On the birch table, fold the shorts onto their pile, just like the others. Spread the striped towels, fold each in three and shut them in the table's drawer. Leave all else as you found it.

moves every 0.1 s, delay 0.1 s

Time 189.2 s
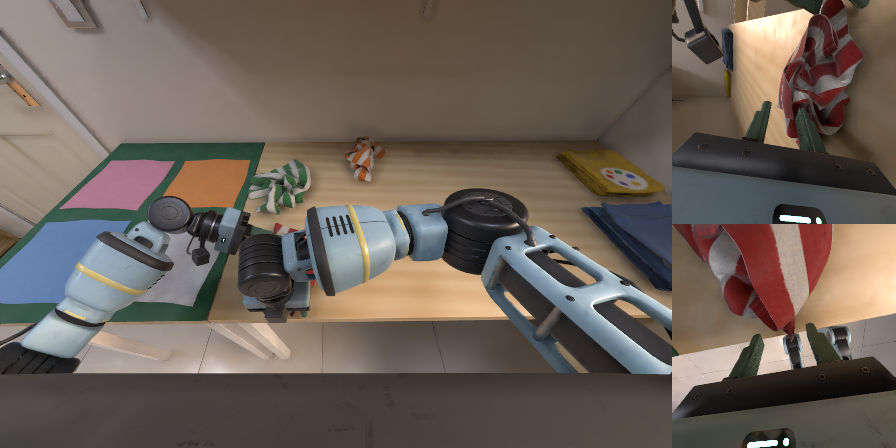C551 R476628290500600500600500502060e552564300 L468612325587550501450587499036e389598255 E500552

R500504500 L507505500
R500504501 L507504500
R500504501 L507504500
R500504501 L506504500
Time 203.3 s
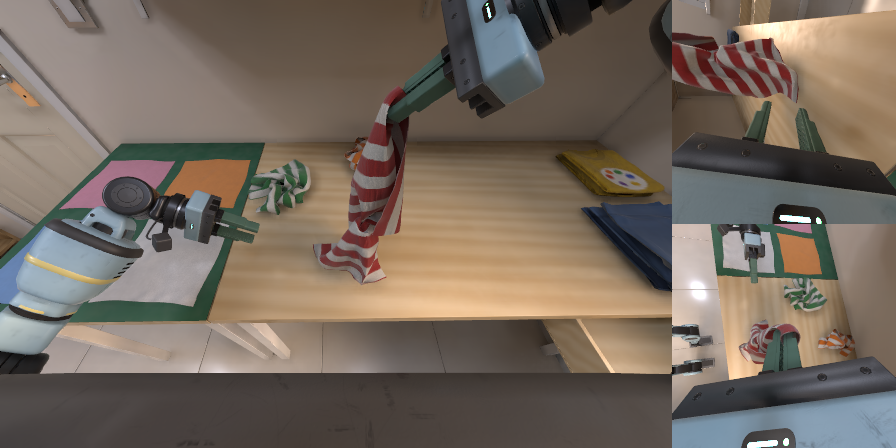C551 R520534324442574533498458591002e617526284 L457600325587550501450587499036e382592254 E500552

hold
hold
hold
hold
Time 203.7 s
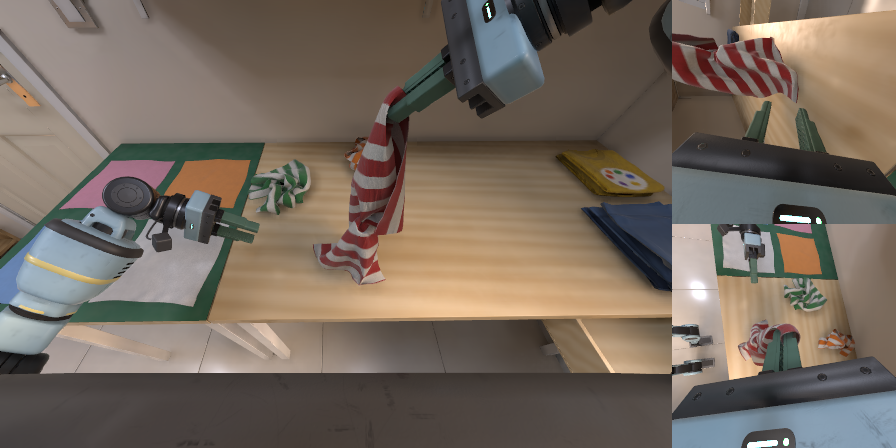C551 R520534324442574533498458591002e617526284 L457600325587550501450587499036e382592254 E500552

hold
hold
hold
hold
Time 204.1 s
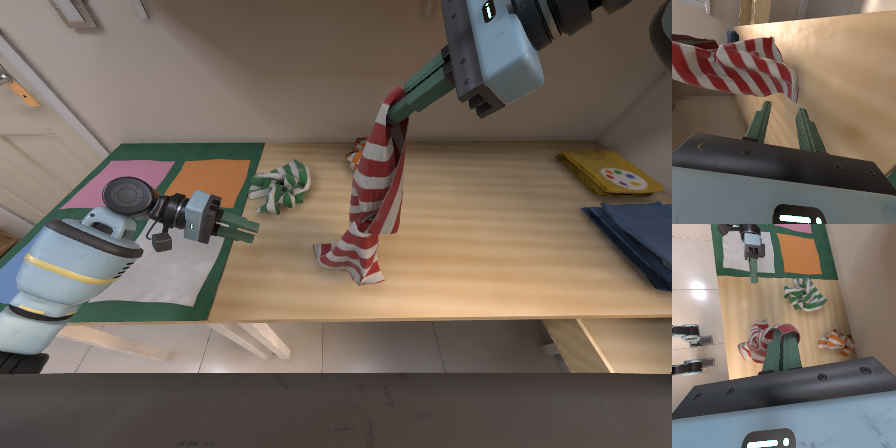C551 R520534324442574533498458591002e617526284 L457600325587550501450587499036e382592254 E500552

hold
hold
hold
hold
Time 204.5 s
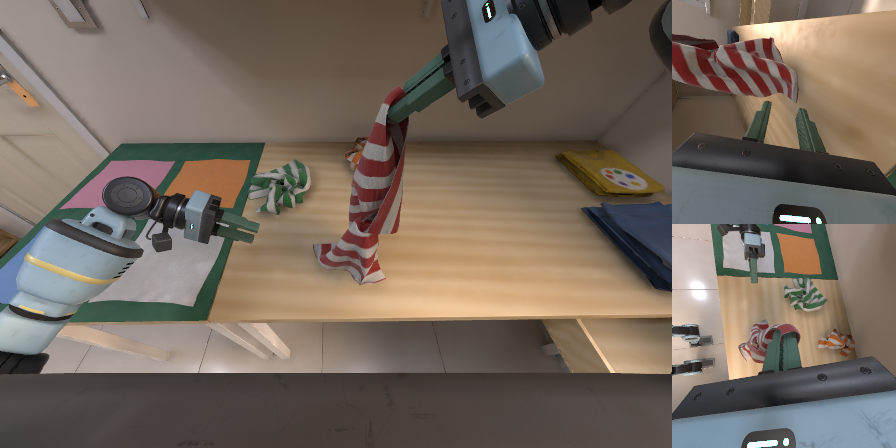C551 R520534324442574533498458591002e617526284 L457600325587550501450587499036e382592254 E500552

hold
hold
hold
hold
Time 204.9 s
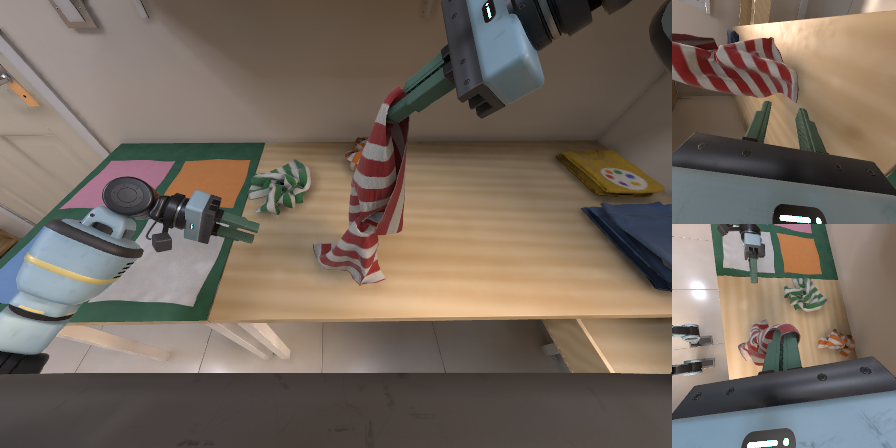C551 R520534324442574533498458591002e617526284 L457600325587550501450587499036e382592254 E500552

L504498499496499499500
L507496497492497498500
L510494495489495497500
L513492493487494496503
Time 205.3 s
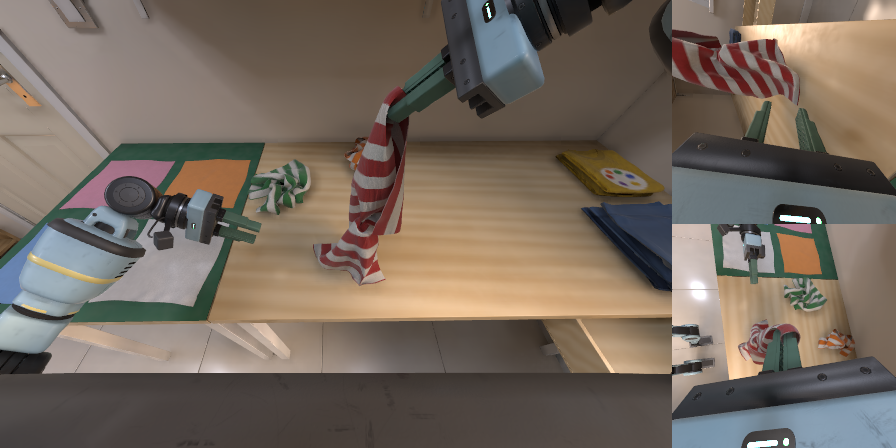C551 R520534324442574533498458591002e617526284 L458599324587549500452587493036e383592255 E500552

L514492493486493496500
L513492494486493495500
L513492494485494495500
L514491493485494495500e499500499
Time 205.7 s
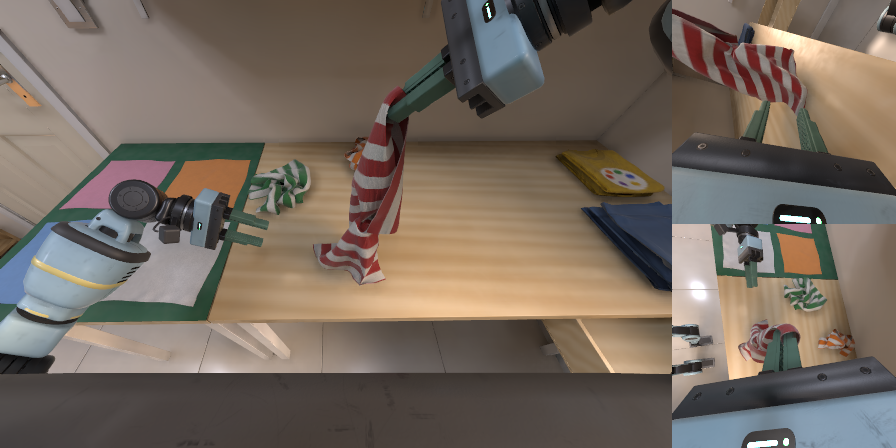C551 R520534324442574533498458591002e617526284 L464595321591542500459586470039e383593254 E500552

L514491493486493496500
L513491494486493496500
L513492494486493495500
L514492494486493495500
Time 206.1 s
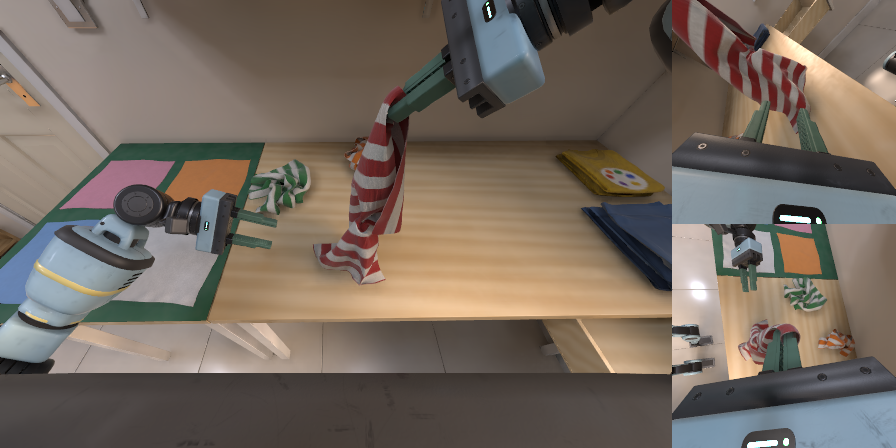C551 R520534324442574533498458591002e617526284 L470592319593536500470580448039e383594254 E500552

L514492494485494496500
L513492494485494496503
L513491494486493495500
L513492494486493495500
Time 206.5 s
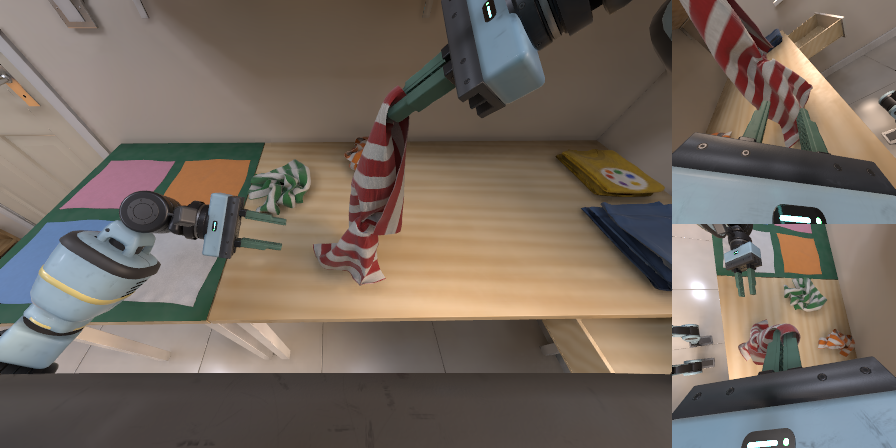C551 R520534324442574533498458591002e617526284 L476588316595530503481567429039e384595253 E500552

L514492494486494495500
L514492494486494495500
L513492495485493496500
L513492495485493496500
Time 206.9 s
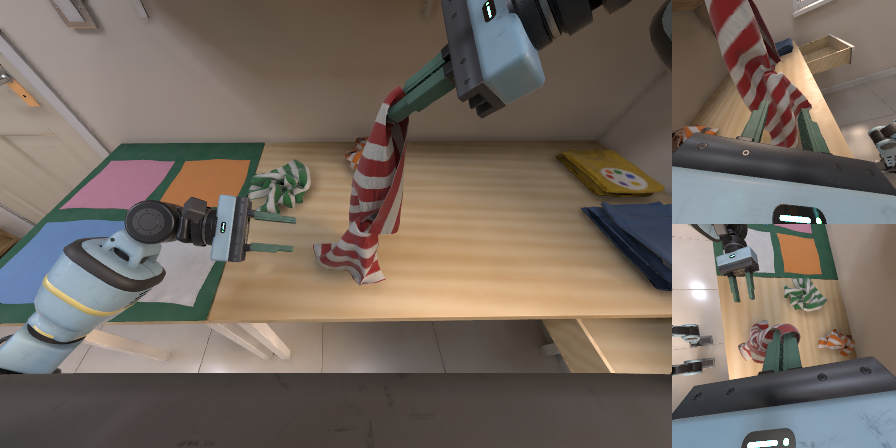C551 R520534324442574533498458591002e617526284 L482584313597523507494551414042e385596251 E500552

L513491494486493495500
L513492494486493495500
L513492495486494496500e499498502
L513492495486494496503e499497503
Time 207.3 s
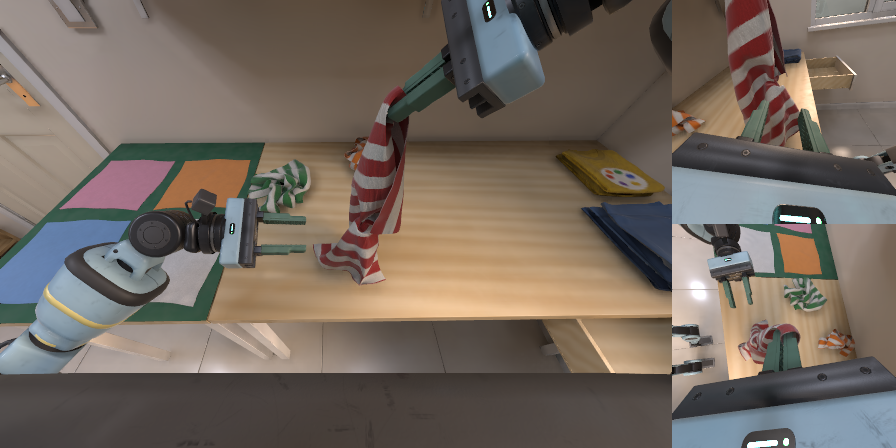C551 R520534324442574533498458591002e617526284 L488581311597518513507531405042e385597251 E500552

L513492495485493495500e500499502
L513492495485493495500
L511494495488495496500
L508496497492496498500
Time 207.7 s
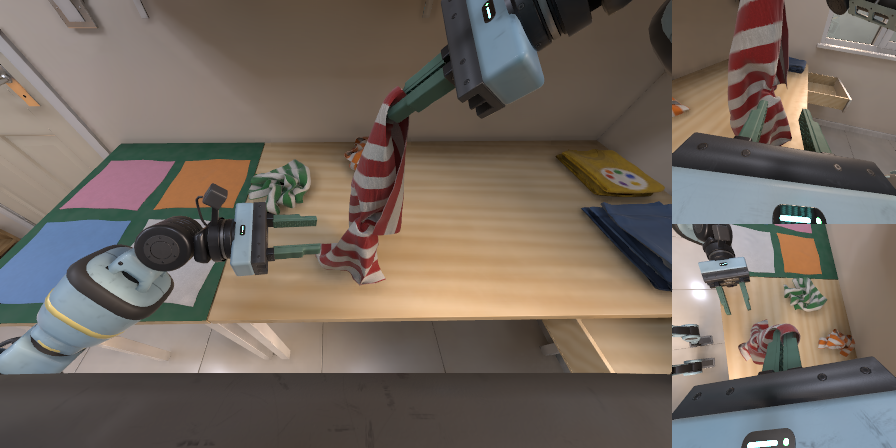C551 R520534324442574533498458591002e617526284 L494577309597515519518508402045e385596252 E500552

L504498499495498499500
hold
hold
hold
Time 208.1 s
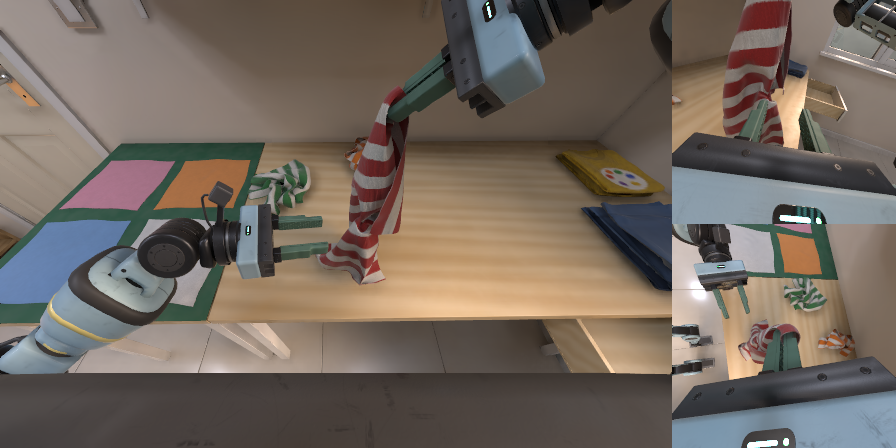C551 R520534324442574533498458591002e617526284 L496576308597514521522500402045e386596253 E500552

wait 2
R500501496499500500500 L499501496
R500502491498500500500 L499502492500501500500
R500503487497500500500 L499504489500502500500
R501504484496500500500 L499505487500503500500
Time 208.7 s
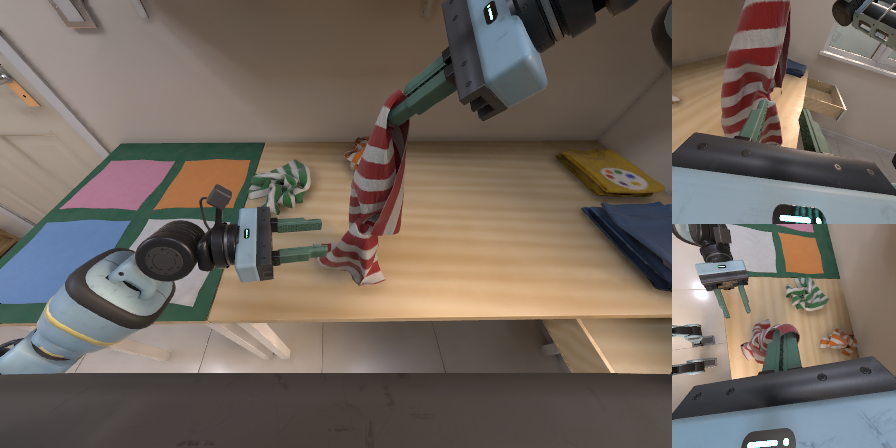C551 R520534322442575532498459591002e618526283 L496576306597514521521500402045e385596252 E500552

R501504483496500500500 L499505486500503500500
R500504483496500500500 L499504486500503500500
R500505482495500500500 L499504486
R500505482495499500500 L499505486500502500500
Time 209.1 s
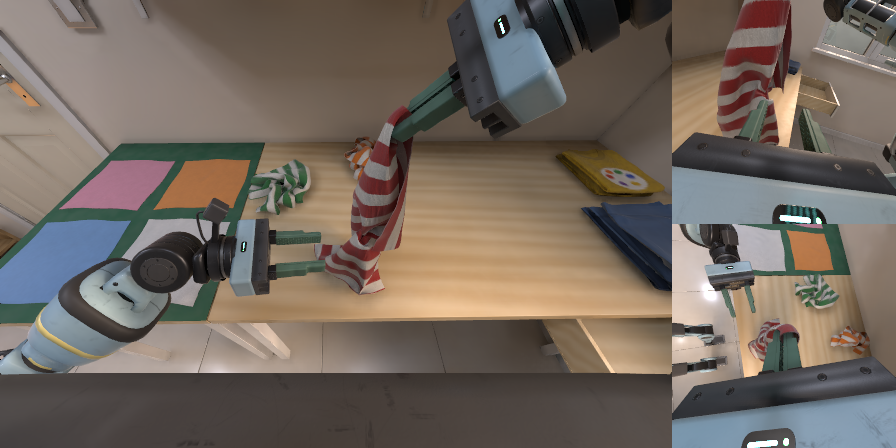C551 R520536315442577528499465594002e619526282 L496579300598514517517499401045e383596248 E500552

R500504482495499500500 L499505486500503500500
R501504483496500499500 L499505487500503500500
R500503486497500499500e503497497 L499504489501502500500
R500502490497500500500e502496497 L499503491500502500500
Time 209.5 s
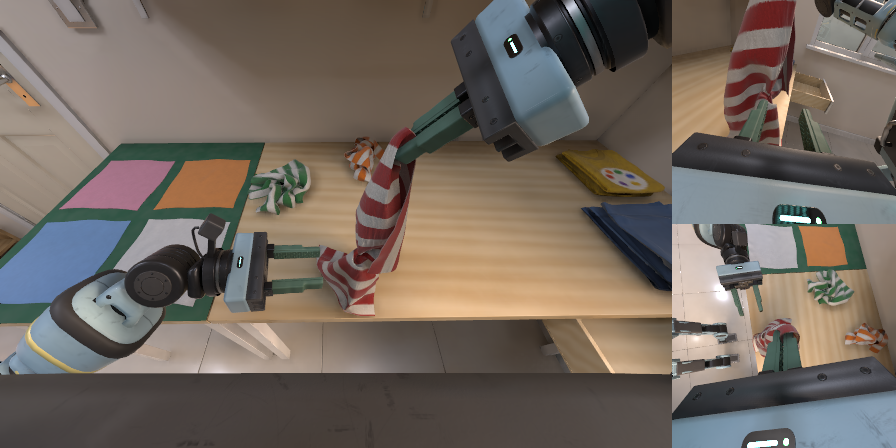C551 R520538307442579522498471596002e620527281 L495581294598514513513500401045e381596245 E500552

R500502495
R500501499
L500501500
hold
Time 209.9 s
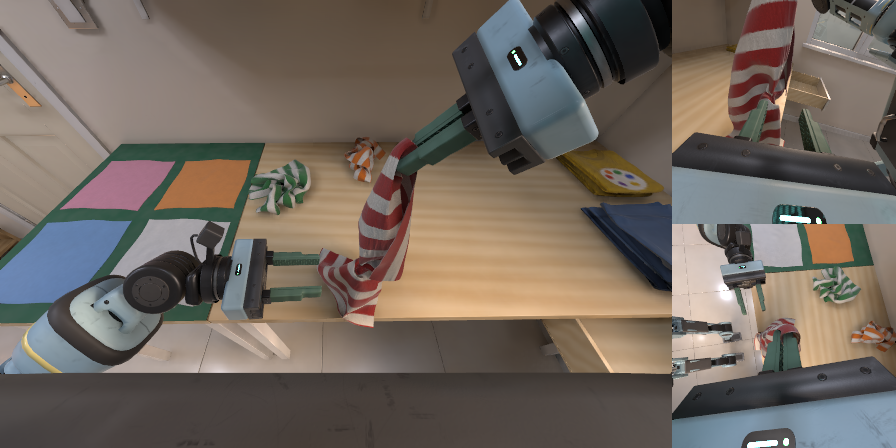C551 R520539304442579520498474597002e621526281 L495582292598514511512500401045e381596243 E500552

hold
hold
hold
hold
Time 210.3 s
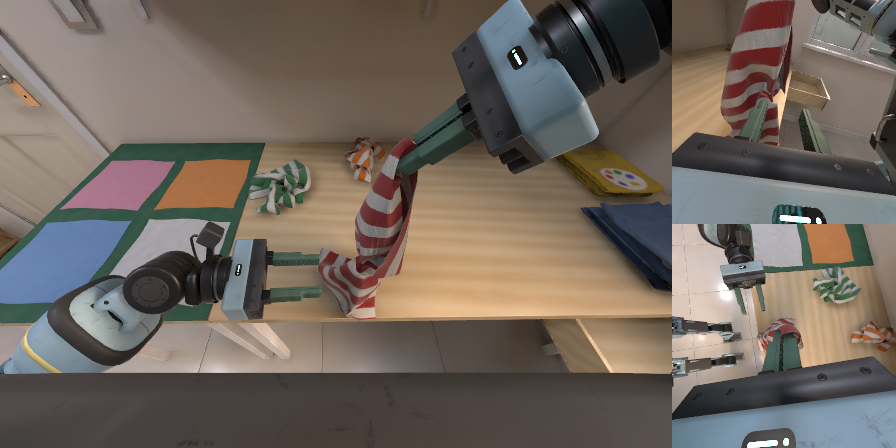C551 R520539304442579520498474597002e621526281 L495582292598514511511500401045e381596243 E500552

hold
hold
hold
hold
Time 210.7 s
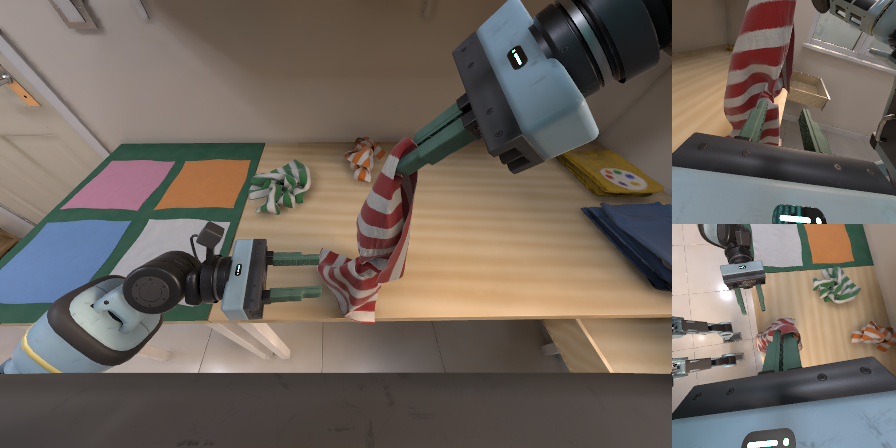C551 R520539304442579520498474597002e621526281 L495582292598514511512500401045e381596243 E500552

hold
hold
hold
hold
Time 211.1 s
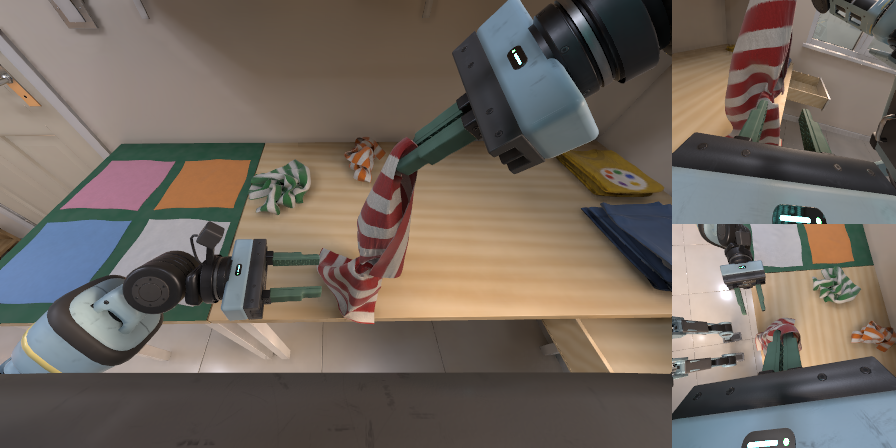C551 R520539304442579520498474597002e621526281 L495582292598514511512500401045e381596243 E500552

hold
hold
hold
hold
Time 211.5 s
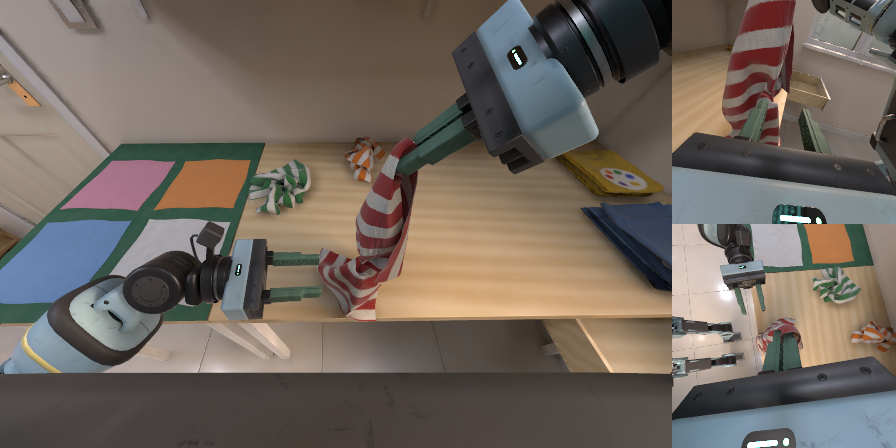C551 R520539304442579520498474597002e621526281 L495582292598514511512500401045e381596243 E500552

hold
hold
hold
hold
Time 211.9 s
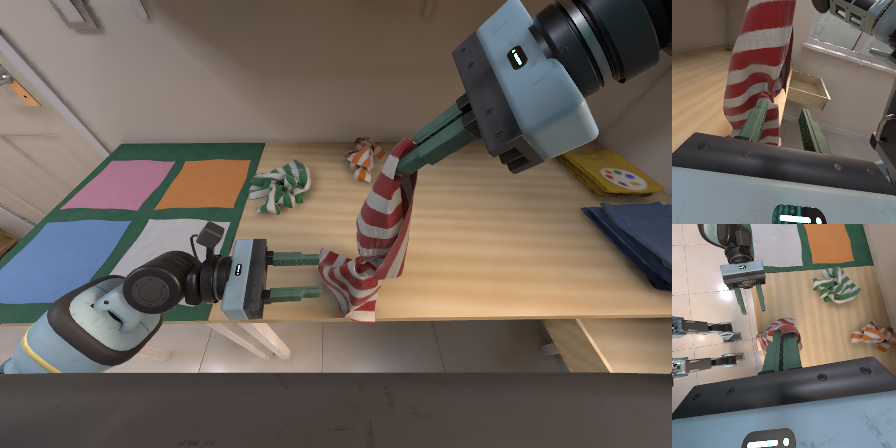C551 R520539304442579520498474597002e621526281 L495582292598514511512500401045e381596243 E500552

hold
hold
hold
hold
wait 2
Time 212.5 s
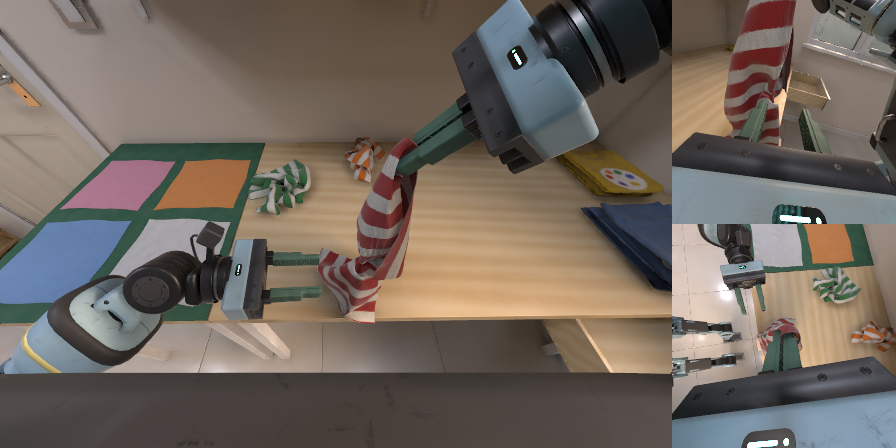C551 R520539304442579520498474597002e621526281 L495582292598514511512500401045e381596243 E500552

hold
hold
hold
L505501499500500500496
L511502498500500500491
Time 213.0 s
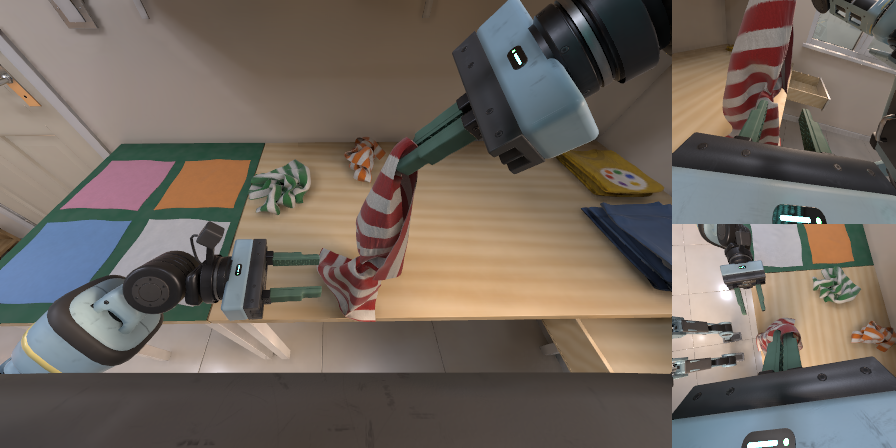C551 R520539304442579520498474597002e621526281 L495582292598514511512500401045e381596243 E500552

L516502497
L519502496500500500495
L520502496
L519503497500500500495
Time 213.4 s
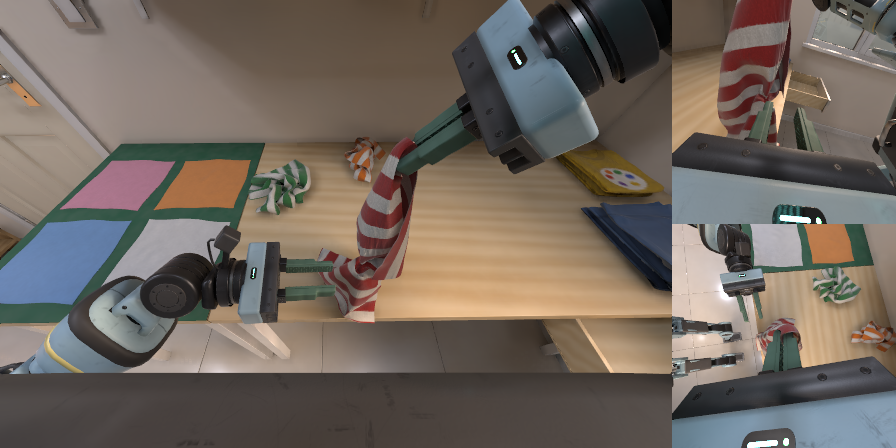C551 R520539304442579520498474597002e621526281 L502583291598514511511500401031e385600246 E500552

L516503497
L515503498
L514502499
L513502499
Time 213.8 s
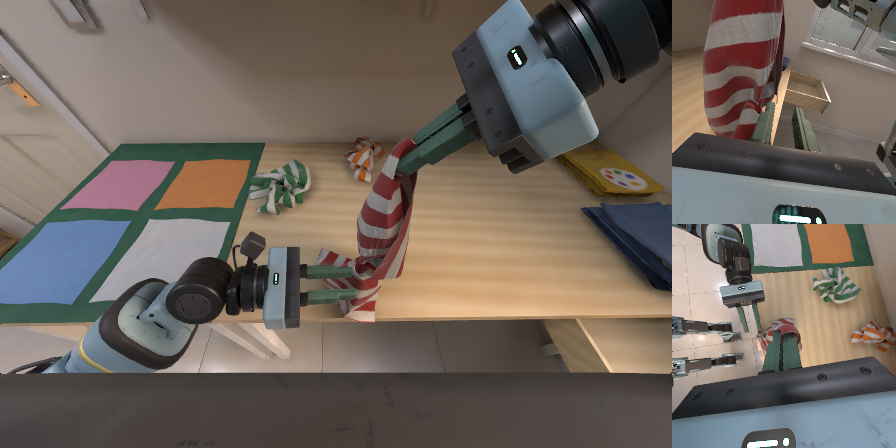C551 R520539304442579520498474597002e621526281 L510584290598514511511500401026e394605249 E500552

L512502499
L512501500
L512501500
L512502501
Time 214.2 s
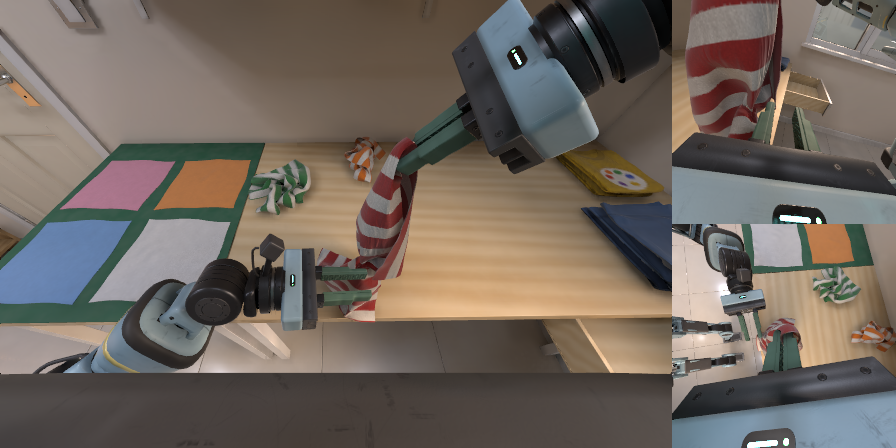C551 R520539304442579520498474597002e621526281 L515585289598514511511500401026e398607250 E500552

L511502502
L509501502
L508501502
L508501503
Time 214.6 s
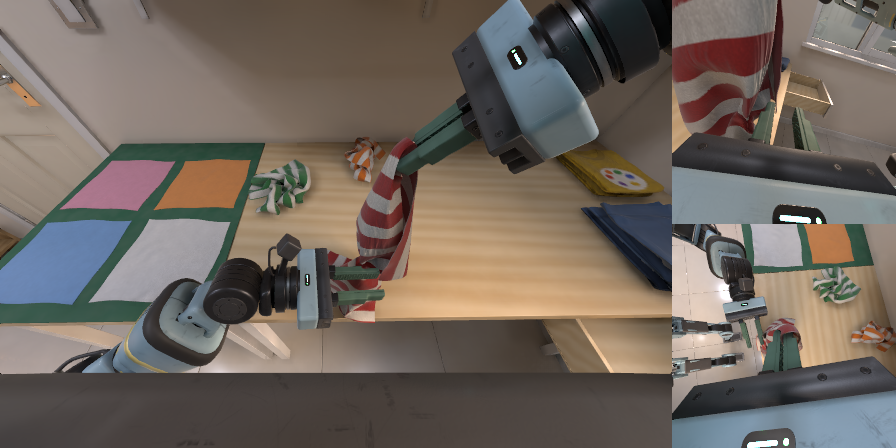C551 R520539304442579520498474597002e621526281 L520586290598514511511500401026e403610252 E500552

L506501503
L503501503
hold
hold
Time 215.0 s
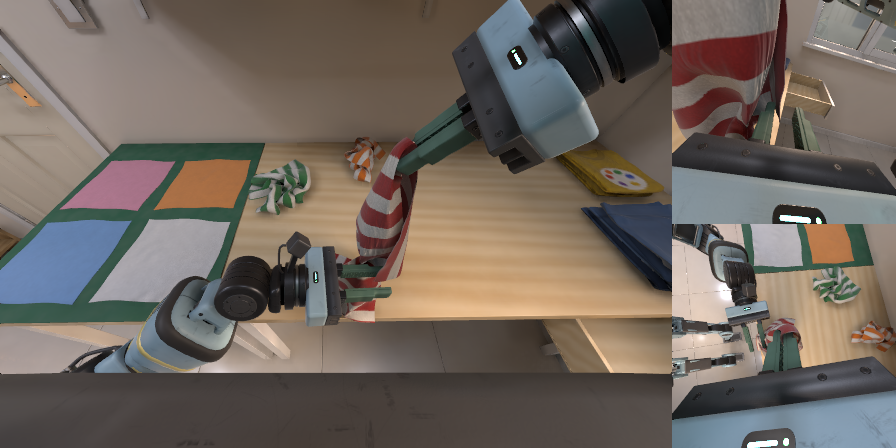C551 R520539304442579520498474597002e621526281 L522586291598514511511500401026e406610253 E500552

hold
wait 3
L501500500
hold
L500500501500500500492
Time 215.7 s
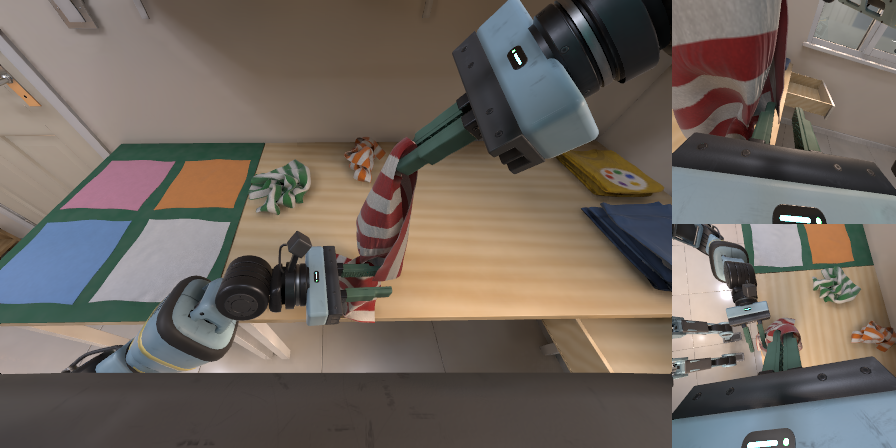C551 R520539304442579520498474597002e621526281 L523586291598514511511500401026e406610253 E500552

hold
L499500503500500500490
L500500503
L500499503500500500495
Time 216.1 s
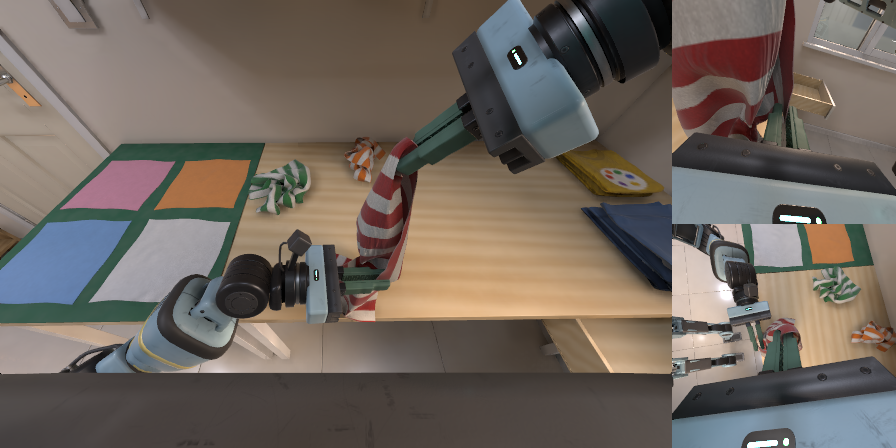C551 R520539304442579520498474597002e621526281 L522586292598514511512500401008e406610254 E500552

L500499503
hold
L500500501
hold
